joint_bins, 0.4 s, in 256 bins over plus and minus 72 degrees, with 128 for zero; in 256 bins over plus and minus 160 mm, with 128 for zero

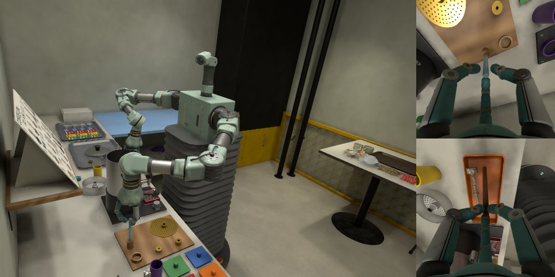R joints 84 56 -111 142 -149 94 100, 332 -243 880, 13 -2 -99, -79 61 -11, 10, tips 0 -12 146, 11 6 146, -13 7 147. L joints 76 41 -81 82 -135 107 97, 565 275 906, 1 0 -100, -1 100 0, 22, tips 0 19 147, 17 -10 147, -17 -9 146. Torso joints 399. Base. Camera 909 1035 1573, -63 -69 -35, -77 63 12

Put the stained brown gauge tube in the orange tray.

119 116 128 120 121 128 135 0 128 128 128 128 128 128 128 128 128 128 128 128 128 128 128 128 40 128 128 128 128 128 128 128 128 128 128 128 128 128
